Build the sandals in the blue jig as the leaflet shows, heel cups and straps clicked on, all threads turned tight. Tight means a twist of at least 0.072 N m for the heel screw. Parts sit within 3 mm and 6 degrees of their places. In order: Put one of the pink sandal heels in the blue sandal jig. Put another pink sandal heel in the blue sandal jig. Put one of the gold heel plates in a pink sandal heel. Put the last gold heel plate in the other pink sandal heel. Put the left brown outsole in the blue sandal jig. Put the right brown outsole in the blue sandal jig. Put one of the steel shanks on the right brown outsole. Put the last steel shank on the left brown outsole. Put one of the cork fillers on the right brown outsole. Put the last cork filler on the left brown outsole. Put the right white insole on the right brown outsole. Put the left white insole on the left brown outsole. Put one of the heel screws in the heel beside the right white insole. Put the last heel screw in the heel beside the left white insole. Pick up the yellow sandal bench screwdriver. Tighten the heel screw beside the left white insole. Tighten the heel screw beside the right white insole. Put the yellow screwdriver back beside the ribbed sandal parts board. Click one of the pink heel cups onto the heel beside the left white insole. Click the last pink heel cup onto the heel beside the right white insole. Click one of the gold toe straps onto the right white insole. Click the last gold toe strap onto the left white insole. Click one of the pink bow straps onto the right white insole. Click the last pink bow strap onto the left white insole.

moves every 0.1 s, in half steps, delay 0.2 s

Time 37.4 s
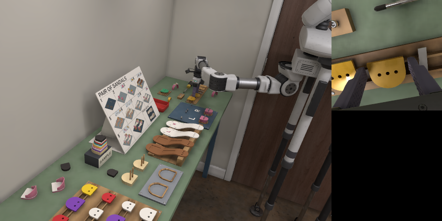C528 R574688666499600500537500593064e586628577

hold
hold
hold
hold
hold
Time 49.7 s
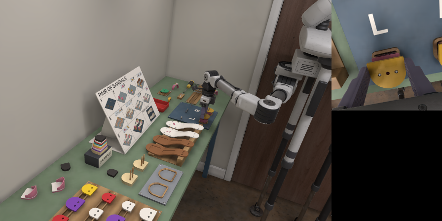C528 R576682580499600500538501592054e626630505

R500510500
R500510500
R500508500
hold
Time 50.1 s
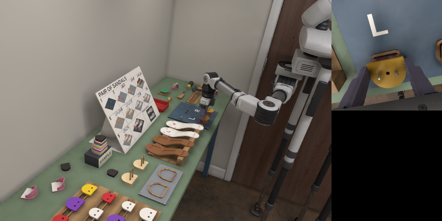C528 R576684580499600500538501592054e626631505

hold
R500500500
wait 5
R500500500500500500510
R500500500500500500509
hold
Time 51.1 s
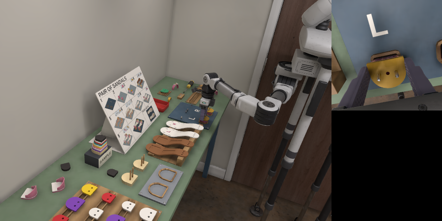C528 R576685580499600500538501592054e626631505

hold
R500496500
R500490500
R500478500
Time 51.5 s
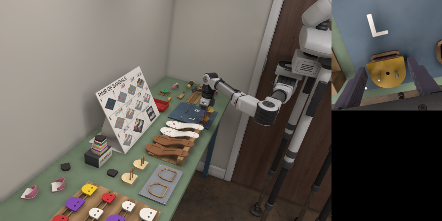C528 R576684580499600500538501592063e626631505

R500462500
R500458500
R500468500
R500482500
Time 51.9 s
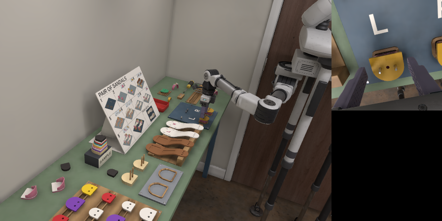C528 R576678580498600500538501592063e626629505

R498492499
hold
R500500500
hold
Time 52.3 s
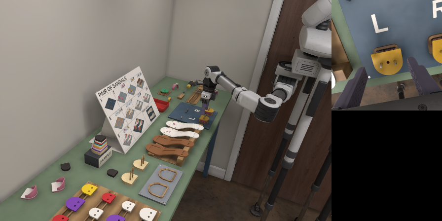C528 R576675580499600500538501592063e625627506

R501498498500500500489
R498490493
R490486478
R480490454e524492484
R473496431e534496479
R464500416e535500479
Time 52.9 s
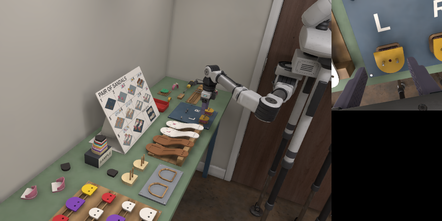C528 R575673578499600500538501592063e626626505

R460500409501500498500e535498479
R462500405
R462500405500500500500
R460500404
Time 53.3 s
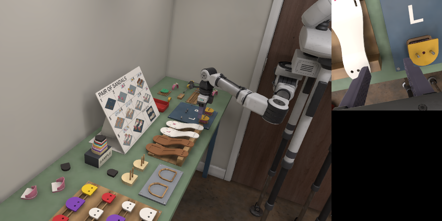C528 R568673562499600500538500592052e633625501

R460502404e517494491
R462502405
R462500405
R461498407e498496501
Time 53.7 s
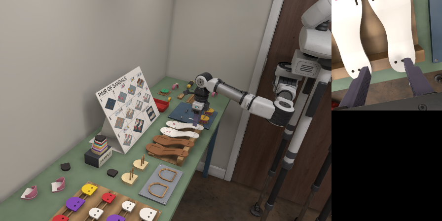C528 R560673541499600501539500592052e638626498

R461500407e495494503
R461502407e488490505
R462504405e481494507
R460500404e476494512
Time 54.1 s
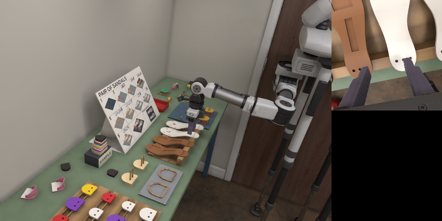C528 R552672521499600500538500592052e638625498

R462500411e471496514
R467504421e468498517
R472508439e470500516
R482510463e480500511
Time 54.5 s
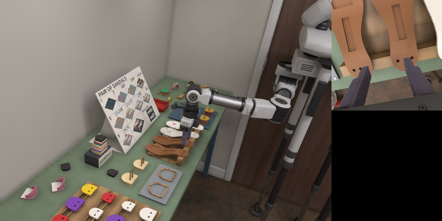C528 R544673501500600501538500592052e633624501

R491510483
R496506493
R499504498500500500500
hold
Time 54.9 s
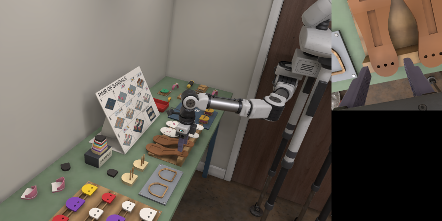C528 R540675491499600500538500592052e629624503

hold
hold
R498508499
R496516499
R498526499
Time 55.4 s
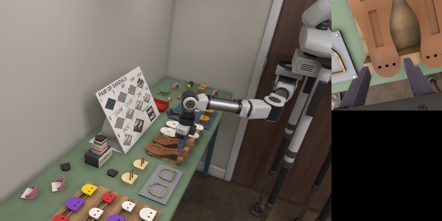C528 R540675491499600500538500592052e629624503

R498528499
R500524500
R499516502
R500508500
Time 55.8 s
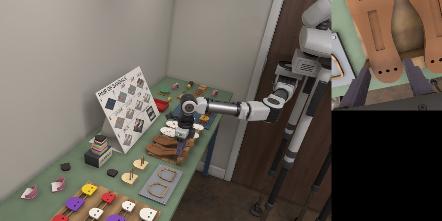C528 R539680491499600500538500592052e628627504

hold
hold
hold
R500500500500500500489
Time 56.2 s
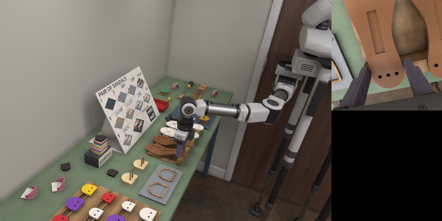C528 R539682491499600500538500592052e628628504

hold
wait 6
R500494500
R500482500
R501462502500500500490
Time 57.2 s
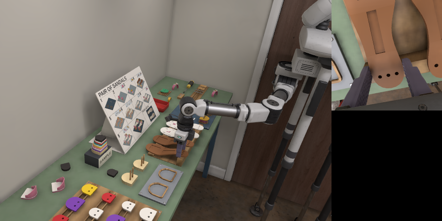C528 R539682491499600500538500592048e628628504

R503438509
R512434531
R527454564e528474483
R536476590e537486480
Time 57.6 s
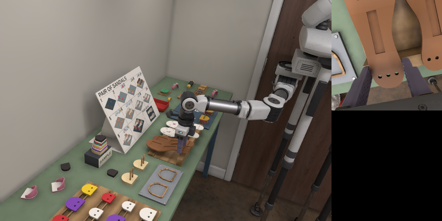C528 R539674492499600500538500592048e628625504

R541492600e532498483
R542498602e525506487
R542500602e524506488
R541500602502500501500e512508493
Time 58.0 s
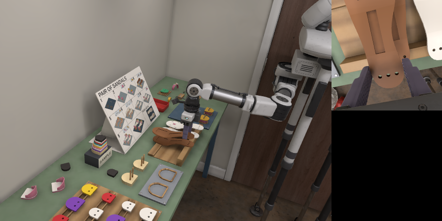C528 R546668509499600500538501592048e635622500

R541500602e505506497
R541500602e500506500
R542502602e493506502
R542500602e490500505
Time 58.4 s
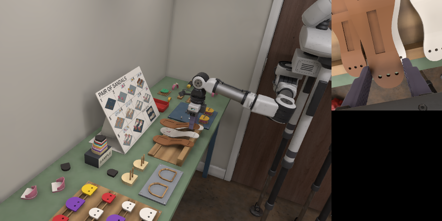C528 R555668530499600500538501592048e638622498

R541498600e483500507
R541500600e473500515
R541500602e468500517
R541502600e462498522
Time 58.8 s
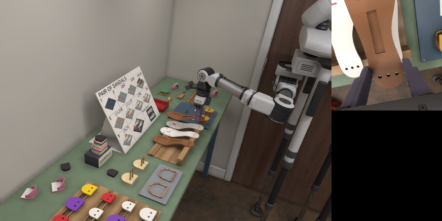C528 R565668554499600500538500592048e635623500

R541504600e460500523
R536518584e464504523
R523536555
R509540526500500500500
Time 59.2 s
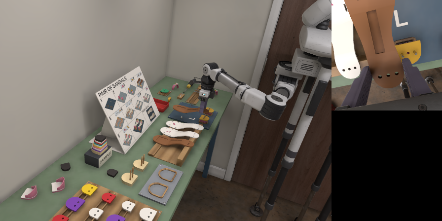C528 R572668573499600500538500592048e628622503

R504532507
R502520501
R500510500
R498504499
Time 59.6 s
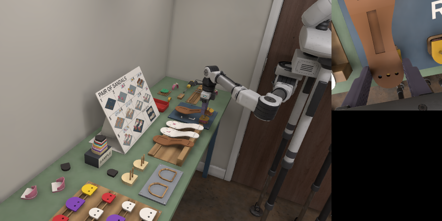C528 R576676581499600500538500592048e625626506

hold
hold
hold
R500502500
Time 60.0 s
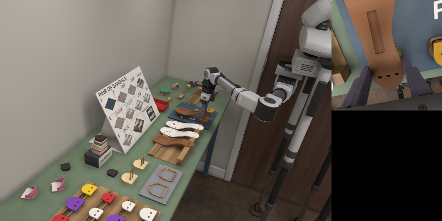C528 R576677581499600500538500592048e625627506

R500508500
R500512500
R498512499
R498510499
R500510500
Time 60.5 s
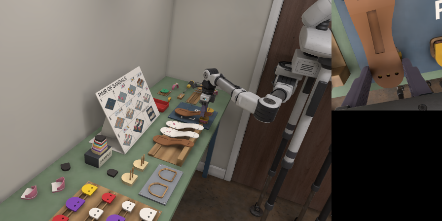C528 R575679580499600500538500592048e625628506

R502512501
R500512500
R500512500
R500512500
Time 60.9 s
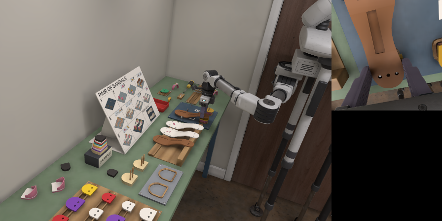C528 R575681580499600500538500592048e625629506

R500510500
R500506500
hold
hold
